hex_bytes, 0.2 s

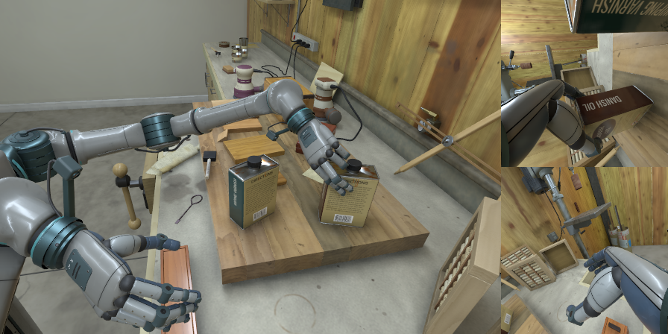R -86 329 244, 79 48 39, 45 -1 -90, 80, tips 14 0 122, 21 95 121, 4 95 123, -13 96 119, -27 95 102. L 210 364 521, 78 62 -8, 11 -1 99, 78, tips 15 -1 122, 24 -94 122, 6 -95 123, -9 -31 78, -18 -32 70. Camera 557, 1 55 83, 100 -2 0

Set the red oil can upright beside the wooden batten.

8008008008008008002388008008008008008008008008008008008008008008007F880F693800800800270800800800800800800800800800800800800800800800
